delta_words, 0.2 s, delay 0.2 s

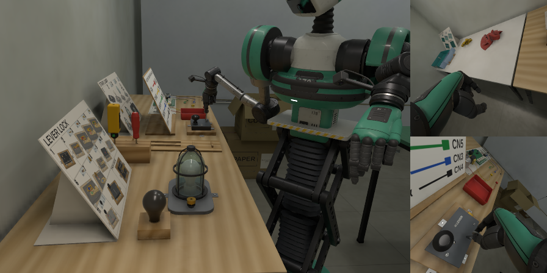R 20 377 1625, 2 100 -6, -12 7 99, 0, tips 16 40 124, 16 54 126, 6 45 63, -10 42 56, -22 41 51. L 310 247 566, 1 100 0, 62 0 79, 15, tips 15 -26 125, 15 -68 126, 6 -43 74, -10 -40 66, -21 -39 59. Base. Camera 488, 1 31 95, 100 -4 0

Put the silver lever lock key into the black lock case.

R down 2t502510496i501490497m500500500r499500500l501499501 L right 0 open 1t500500500i500500500m500500500r500500500l500499499 B500500500
